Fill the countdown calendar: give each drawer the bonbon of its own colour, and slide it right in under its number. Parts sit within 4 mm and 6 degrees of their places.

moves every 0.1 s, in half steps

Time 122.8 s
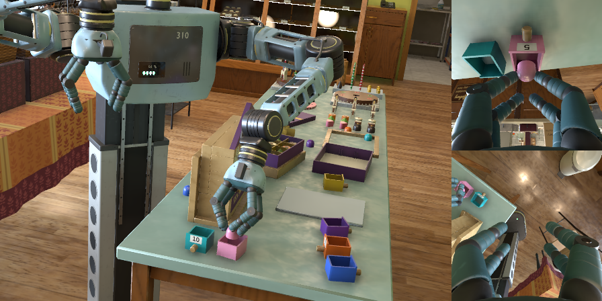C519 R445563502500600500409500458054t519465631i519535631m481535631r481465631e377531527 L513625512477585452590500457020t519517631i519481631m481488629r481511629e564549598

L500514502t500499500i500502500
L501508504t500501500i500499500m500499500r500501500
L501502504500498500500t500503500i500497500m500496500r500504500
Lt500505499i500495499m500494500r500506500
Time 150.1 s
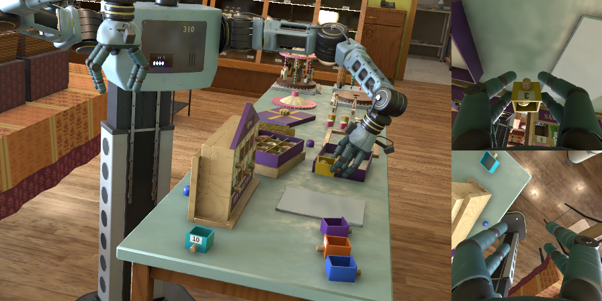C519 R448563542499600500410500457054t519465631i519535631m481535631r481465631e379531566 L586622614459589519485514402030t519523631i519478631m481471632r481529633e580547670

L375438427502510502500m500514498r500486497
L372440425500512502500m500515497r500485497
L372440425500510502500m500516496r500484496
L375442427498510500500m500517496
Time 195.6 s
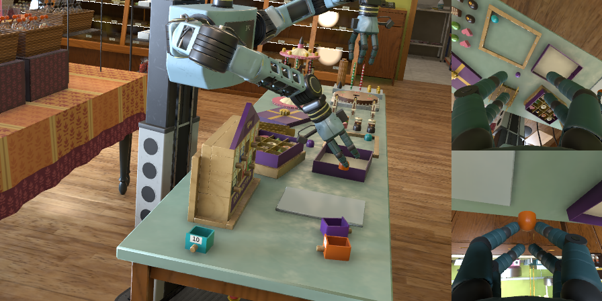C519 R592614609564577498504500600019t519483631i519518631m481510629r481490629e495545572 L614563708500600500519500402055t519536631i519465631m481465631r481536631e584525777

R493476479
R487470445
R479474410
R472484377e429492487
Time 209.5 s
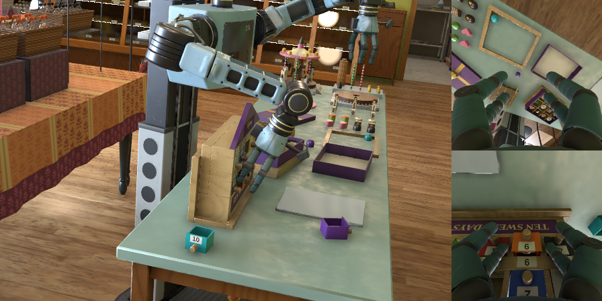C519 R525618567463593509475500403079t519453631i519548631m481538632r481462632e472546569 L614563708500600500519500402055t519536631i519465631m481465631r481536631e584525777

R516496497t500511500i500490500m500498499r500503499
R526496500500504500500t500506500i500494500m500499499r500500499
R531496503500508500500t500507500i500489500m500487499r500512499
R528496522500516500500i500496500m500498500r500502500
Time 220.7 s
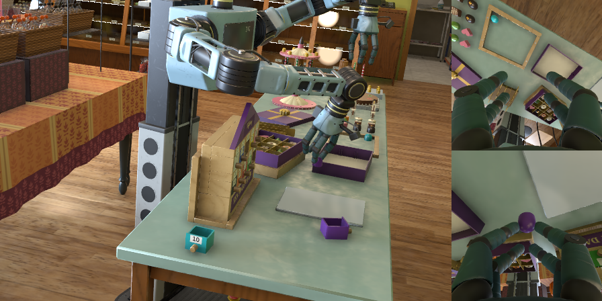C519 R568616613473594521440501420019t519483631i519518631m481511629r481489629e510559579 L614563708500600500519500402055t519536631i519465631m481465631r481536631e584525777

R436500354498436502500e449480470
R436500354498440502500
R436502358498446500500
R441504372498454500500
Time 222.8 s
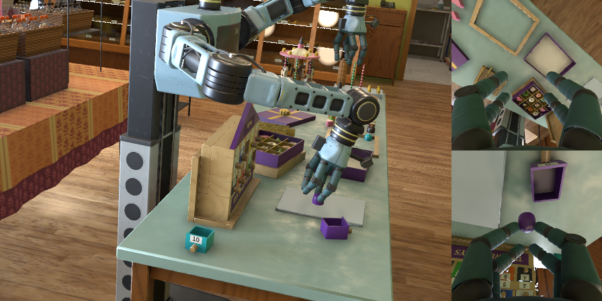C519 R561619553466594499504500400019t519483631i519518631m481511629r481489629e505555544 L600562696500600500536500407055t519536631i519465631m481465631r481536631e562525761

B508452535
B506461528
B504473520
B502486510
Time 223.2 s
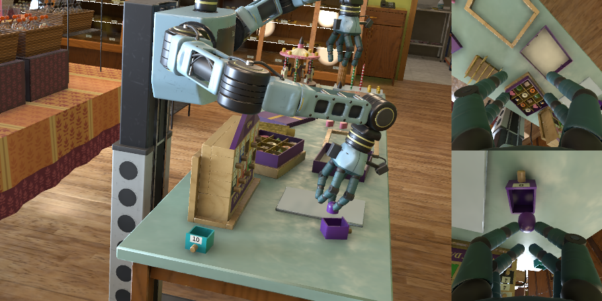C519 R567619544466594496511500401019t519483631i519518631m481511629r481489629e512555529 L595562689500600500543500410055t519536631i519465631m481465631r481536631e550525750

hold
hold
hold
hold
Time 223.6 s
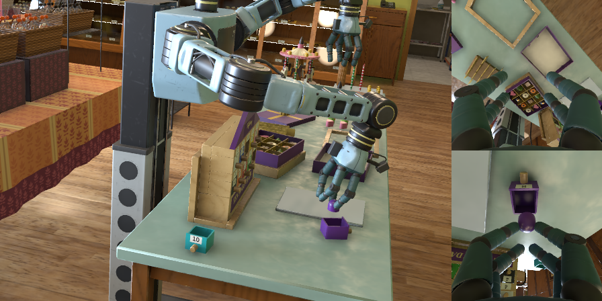C519 R568618545466594496512500401019t519483631i519518631m481511629r481489629e513555528 L595563691500600500543500410055t519536631i519465631m481465631r481536631e549525750

hold
R504506499e509494507 Le502490500
R509510507
R512520510
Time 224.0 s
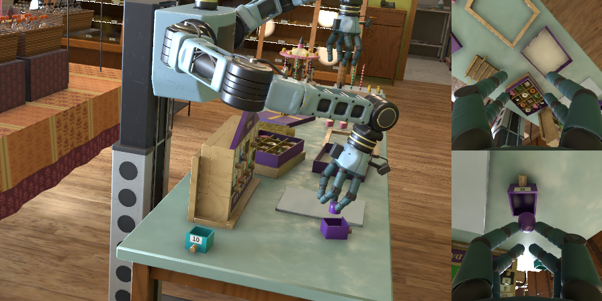C519 R569620545466594496511500401019t519483631i519518631m481511629r481489629e514555529 L595563690500600500543500410055t519536631i519465631m481465631r481536631e549524750

R509530509500498500500
R507534505
R502532502
R498526500
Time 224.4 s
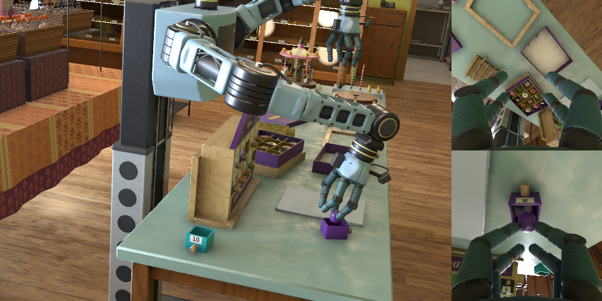C519 R570626546465594496512500401019t519483631i519518631m481511629r481489629e516557531 L595563690500600500543500410055t519536631i519465631m481465631r481536631e549524750

R498520500t500503499i500494498
R498512500t500501500i500498499
R498506500t500499500i500501500m500501500r500499500
Rt500497500i500503500m500504500r500496500
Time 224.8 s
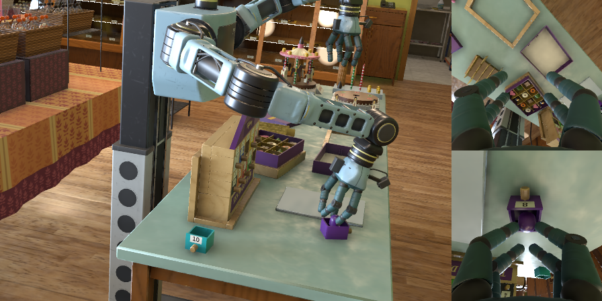C519 R570628546466594496512500401022t519482631i519519631m481511629r481488629e516558531 L595563690500600500543500410055t519536631i519465631m481465631r481536631e549524750

Rt500495500i500505500m500506500r500494500
Rt500484500i500515500m500518502r500482502
Rt500487500i500512500m500518502r500483502
R498494500m500515502r500485502
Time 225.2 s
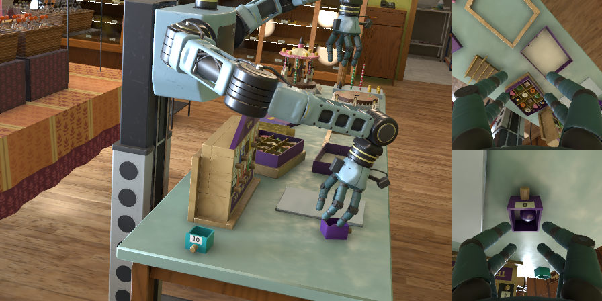C519 R570628546466594496512500401046t519468631i519531631m481527631r481473631e516558531 L595563690500600500543500410055t519536631i519465631m481465631r481536631e549524750

R500488500
R512488502501500496500m500504500
R527492504501500494500r500498500
R537500506m500502500
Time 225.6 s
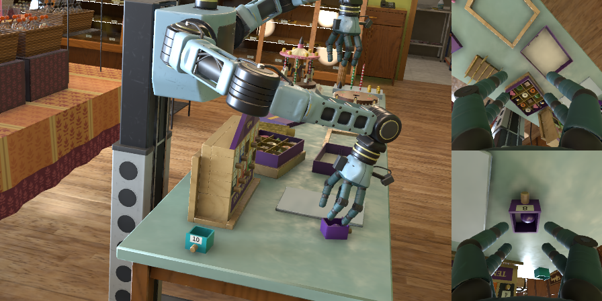C519 R573627546468595496512500401050t519467631i519533631m481532631r481468631e517558532 L595563690500600500543500410055t519536631i519465631m481465631r481536631e549524750

R537508506499500496500m500501500r500499500
R527508506499500496500
hold
hold
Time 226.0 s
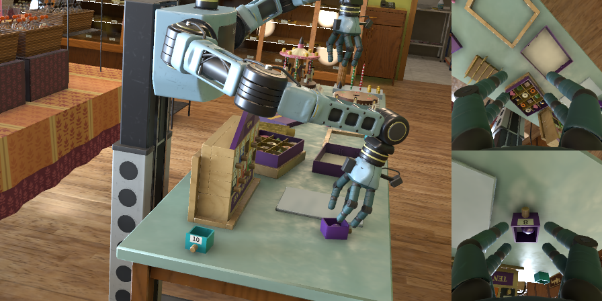C519 R578628547469595496512500401050t519467631i519533631m481533631r481468631e521558535 L595563690500600500543500410055t519536631i519465631m481465631r481536631e549524750

hold
hold
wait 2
R498500502
hold
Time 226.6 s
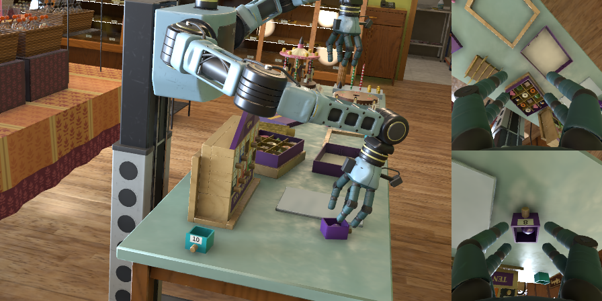C519 R578628547469595496512500401050t519467631i519533631m481533631r481467631e521558535 L595563690500600500543500410055t519536631i519465631m481465631r481536631e549524750

R496500503
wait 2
R498498500
hold
R507504503
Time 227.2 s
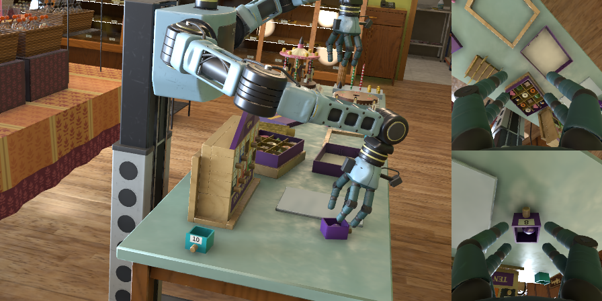C519 R578628547469595496512500401050t519467631i519533631m481533631r481467631e521558535 L595563690500600500543500410055t519536631i519465631m481465631r481536631e549524750

R519518505
R527530506
R527540506
R519534505t500505500i500495500m500495500r500505500
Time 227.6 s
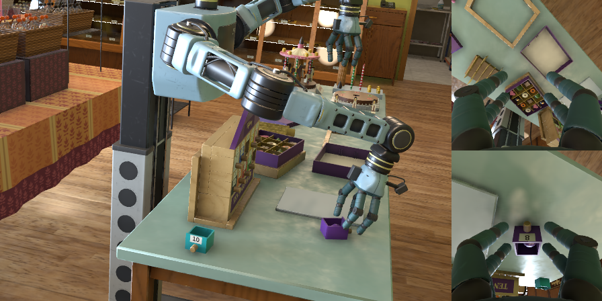C519 R583633548469595496512500401050t519467631i519533631m481533631r481468631e525561540 L595563690500600500543500410055t519536631i519465631m481465631r481536631e549524750

R509522503
Rt500505500i500495500m500495500r500505500
Rt500505500i500495500m500500499r500500499
Rt500505500i500495500m500501500r500499500
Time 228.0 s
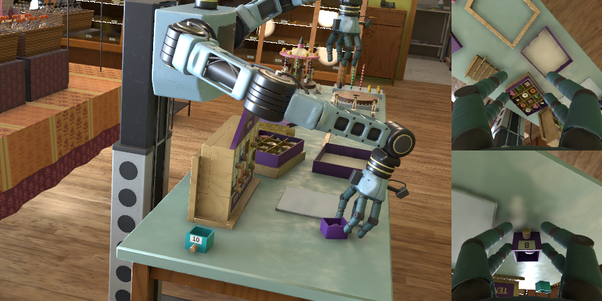C519 R584635549469595496512500401038t519473631i519527631m481530631r481470631e527562542 L595563690500600500543500410055t519536631i519465631m481465631r481536631e549524750

Rt500502499i500496499m500495499r500505499
Rt500509497i500485495m500482496r500518496
Rt500516494i500473489m500470490r500531490
R498494498501500504500t500519492i500471486m500465486r500535486
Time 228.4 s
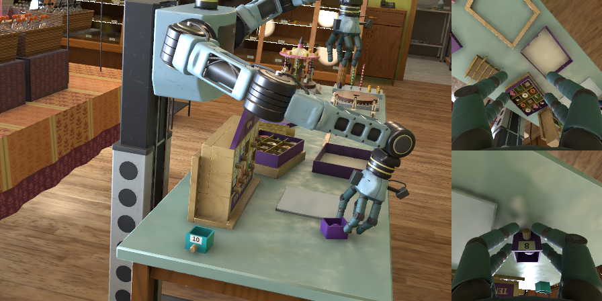C519 R584635549469595496512500401007t519486627i519509626m481528631r481472631e527562541 L595563690500600500543500410055t519536631i519465631m481465631r481536631e549524750

R498486500499500508500t500511496i500483492m500468488r500532488
R496468503493500505500t500488505i500519507m500494500r500505500
R493450507483502493500i500521509r500506500
R480442528477506483500m500492500r500507500
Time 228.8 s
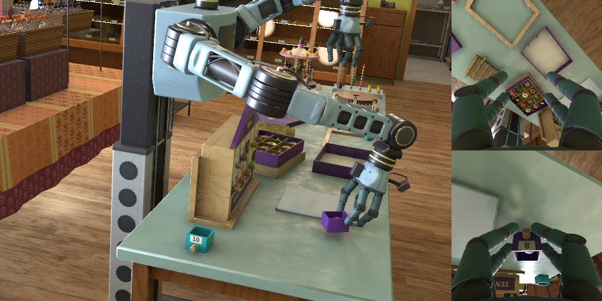C519 R583630549469595490512494401021t519479630i519517629m481529632r481471632e527560541 L595563690500600500543500410055t519536631i519465631m481465631r481536631e549524750

R461448561479510481500m500490500r500509500
R441460597486516488500m500489499r500510499
R427470623493522495500m500488498r500512498
R419474637498528498500m500487498r500513498
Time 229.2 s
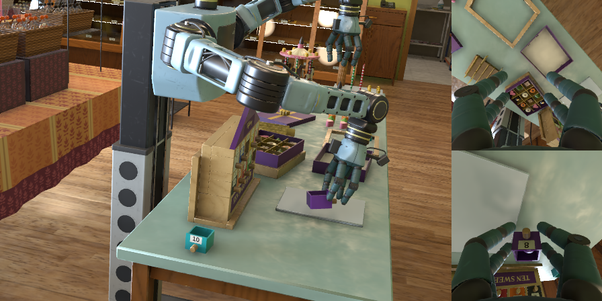C519 R574623566476596485501484401029t519477631i519522631m481529632r481471632e522556536 L595563690500600500543500410055t519536631i519465631m481465631r481536631e549524750

R414476642500532502500m500486497r500514497
R412478642500532502500m500485497r500515497
R414478642502530502500r500516496
R416480631509526505500m500484496r500517496e522508523
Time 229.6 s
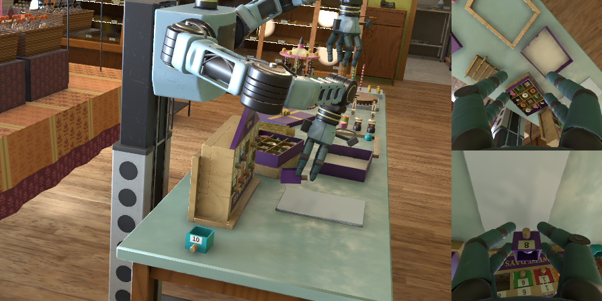C519 R559619591474596489483484403029t519477631i519523631m481528633r481471632e524558538 L595563690500600500543500410055t519536631i519465631m481465631r481536631e549523750

R421484612522522511500m500483495r500518495
R432490580529516516500m500482495r500519495
R445496547529510514500m500481494r500520494
R463500522522506511500m500480494r500521494
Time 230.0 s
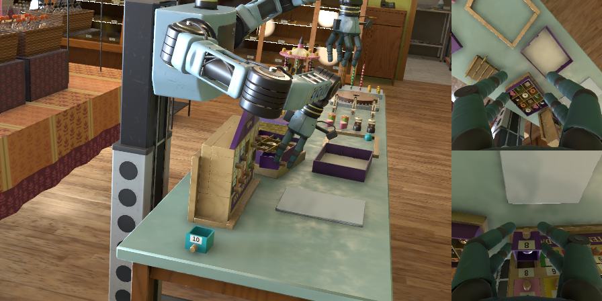C519 R548617604467594505475497403029t519477631i519523631m481528632r481472632e524560538 L595563690500600500543500410055t519536631i519465631m481465631r481536631e549523750

R479500509513502506500m500479493r500522493
Rm500478493r500522493
Rr500523492
Rm500476492r500524492
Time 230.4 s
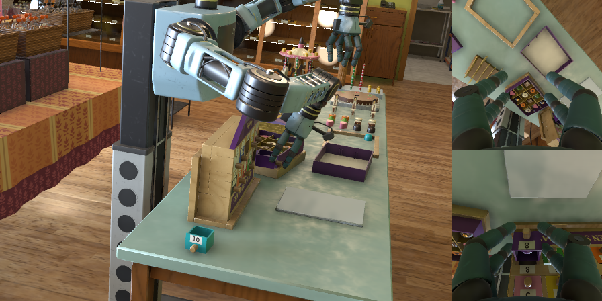C519 R546617605465593509475500403029t519477631i519523631m481528632r481472632e523561537 L595563690500600500543500410055t519536631i519465631m481465631r481536631e549523750

Rr500525492
Rm500475491r500525491
R496498499m500474491r500526491
R492496499497502496500m500473490r500527490
R484496501495504497500m500472490r500528490
R474496504m500471489
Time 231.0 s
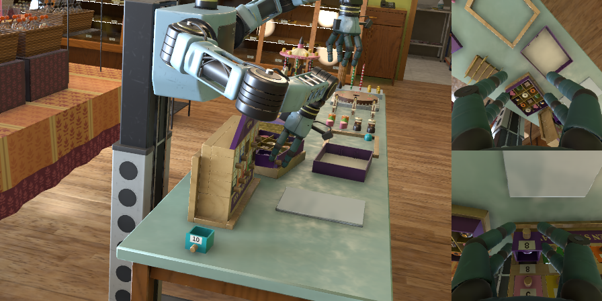C519 R545617605467594508474499404029t519477631i519523631m481528632r481472632e522561537 L595563690500600500543500410055t519536631i519465631m481465631r481536631e549523750

R467498507r500529489
R461500508m500470489r500530489
R459502509m500469488r500531488
R461502508m500468488
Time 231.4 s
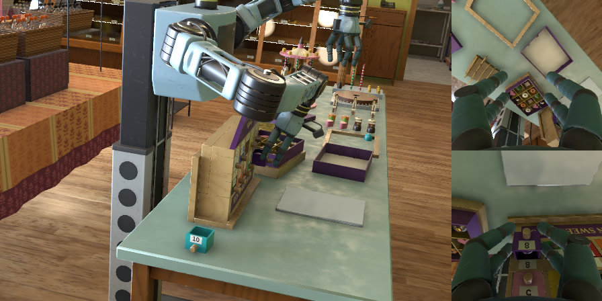C519 R539617607467594508473498404029t519477631i519523631m481528632r481472632e521561535 L595563690500600500543500410055t519536631i519465631m481465631r481536631e549523750

R469500507t500487500i500514500m500480492r500519492
R481500505t500475500i500526500m500494497r500506497
R488500502t500475500i500525500m500499498r500501498
R494500501500500500500m500503500r500497500
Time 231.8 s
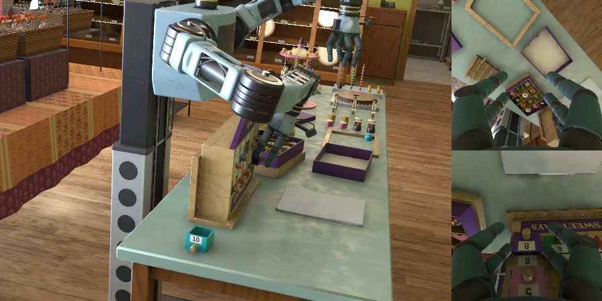C519 R536617608467594508473498404069t519457631i519542632m481529631r481471631e520562535 L595563690500600500543500410055t519536631i519465631m481465631r481536631e549523750

Rm500507501r500494501
R496502499502500500500m500510501r500491501
R496502499502500502500i500502500m500513501r500486501
Rm500514500r500485500
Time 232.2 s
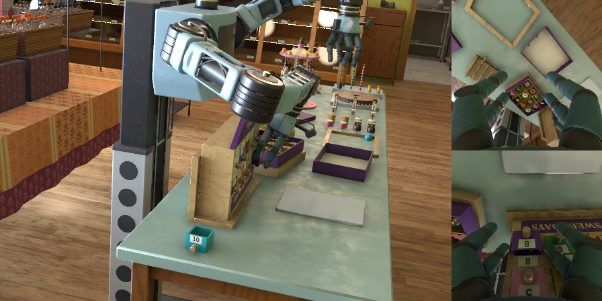C519 R536617608466594508473499404083t519450631i519549631m481536632r481462632e520562535 L595563690500600500543500410055t519536631i519465631m481465631r481536631e549523750

R497500496502500502500m500515499
R499500496m500514498r500493499
R503498495t500505500i500495500m500499499r500504499
R513498494m500496500r500504500
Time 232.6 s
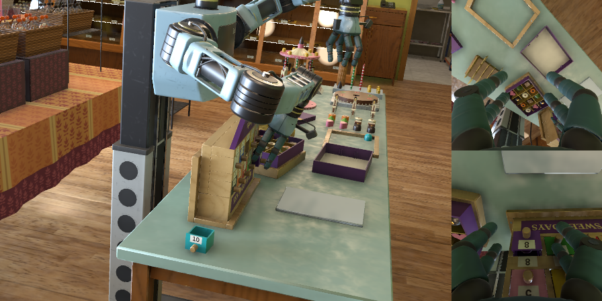C519 R536618608465593509474499404082t519451631i519549631m481548631r481452631e520562535 L595563690500600500543500410055t519536631i519465631m481465631r481536631e549523750

R523498490t500512500i500488500m500488500r500512500
R528498487500496500500t500511500i500488500m500495500r500505500
R522498476500488500500t500505500i500495500m500495500r500505500
R508498460500480498500t500504500i500495500m500496500r500505500
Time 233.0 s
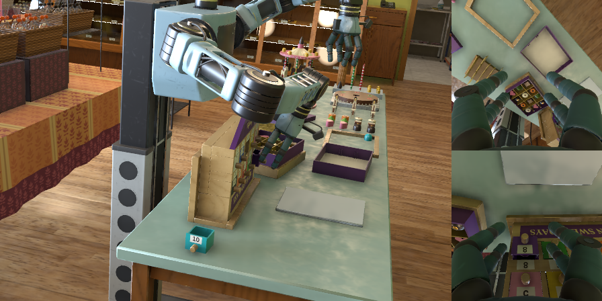C519 R540617606465593508476500403059t519463631i519538631m481539631r481461631e520562535 L595563690500600500543500410055t519536631i519465631m481465631r481536631e549523750

R489500459500480498500t500503500i500496500m500494500r500505500
R475502472t500509499i500487498m500487498r500513498
R470502491500494500500t500503500i500496500m500496500r500504500
R468502503t500499500i500501500m500502500r500499500
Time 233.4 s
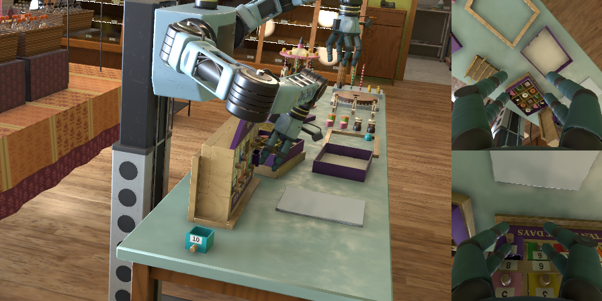C519 R538618600465594505485500401046t519468631i519530630m481530630r481469630e517561532 L595563690500600500543500410055t519536631i519465631m481465631r481536631e549523750

R471500507
R477500506
R484498503
hold
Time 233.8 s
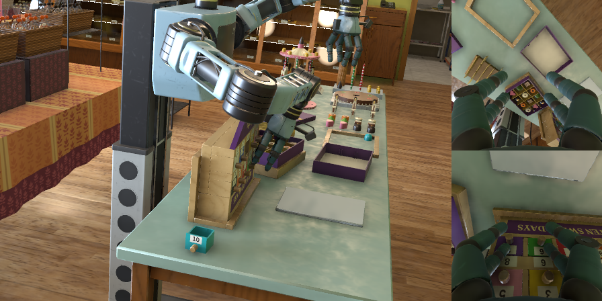C519 R534618601465594505485500401053t519465631i519534631m481535631r481466631e516561532 L595563690500600500543500410055t519536631i519465631m481465631r481536631e549523750

R507498503500502500500
R529496505500506500500r500498500
R537496504500506500500
R527496502
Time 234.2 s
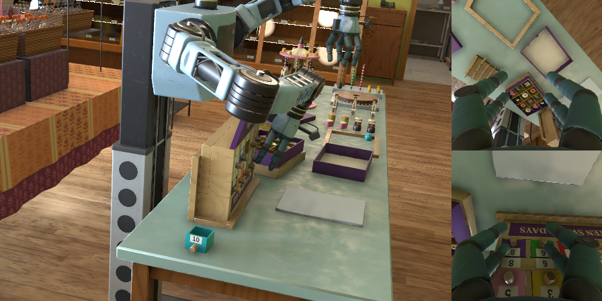C519 R538617602465593506482500402053t519465631i519535631m481535631r481465631e518561533 L595563690500600500543500410055t519536631i519465631m481465631r481536631e549523750

hold
R502500500
R498500500
hold
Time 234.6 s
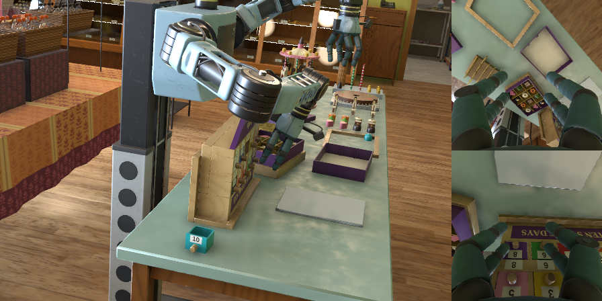C519 R539617602465593506482500402053t519465631i519535631m481535631r481465631e518561534 L595563690500600500543500410055t519536631i519465631m481465631r481536631e549523750

R506500497 L501504506500496500500t500489500i500511500m500511500r500489500
R521500493 L508512513500486500500t500493499i500510499m500510499r500490499
R538494484 L523528529498468502500t500496500i500504500m500504500r500496500
R548482474499502496500 L538546547497446505500t500495500i500505500m500505500r500495500
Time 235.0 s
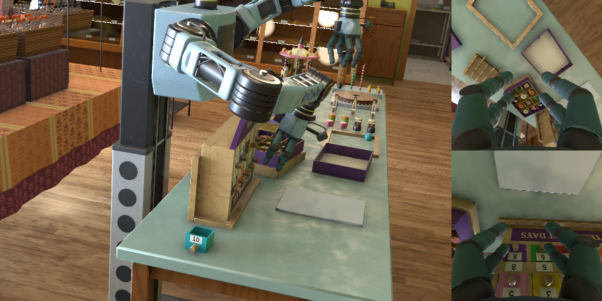C519 R543617601465593506482500402053t519465631i519535631m481535631r481465631e519561534 L597565692500600500550500413040t519528631i519473631m481473631r481528631e549525751

R550458455499502492500 L546558559495426507500t500491498i500513497m500513497r500488497
R540426433498500486500e473454472 L549564567493410505500t500496500i500503500m500503500r500496500
R531400416497500482500 L549562565493402505500t500493498i500512497m500512497r500488497
R523384405496500476500 L547560563492398503500t500502501i500496501m500496501r500503501
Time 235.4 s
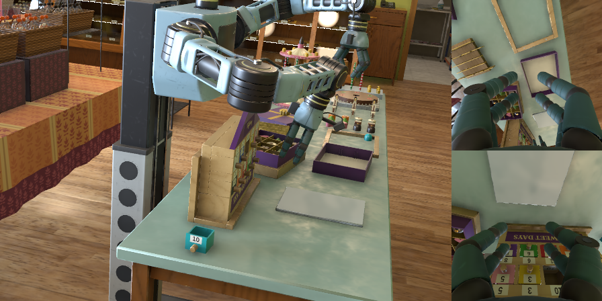C519 R551606591471596506481500402053t519465631i519535631m481535631r481465631e515554530 L606576703497600494586500448027t519522630i519480630m481480630r481521630e548530754

R520380399496500474500 L544558560490398502500
R520378397494500475500 L542556558490396500500r500506502
R522380397494500475500 L542556556490396500500e486520514
R522380401494500477500 L541554554489396498500e486514512
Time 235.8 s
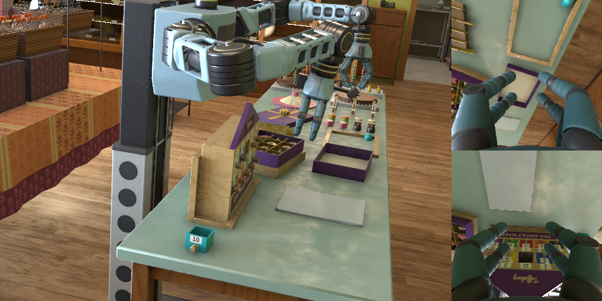C519 R555585573487599503481501402054t519465631i519535631m481535631r481465631e504546524 L614586713501599487600500509031t519524631i519476631m481477631r481524631e546535757

R521388407495500479500 L541552554491396495500e488520512
R517402418495500483500 L539550552491396493500e486530514
R512424435496500488500e481468497 L537552553493396493500e490528512
R509446454497500492500e488472500 L539552552492396491500e491522509
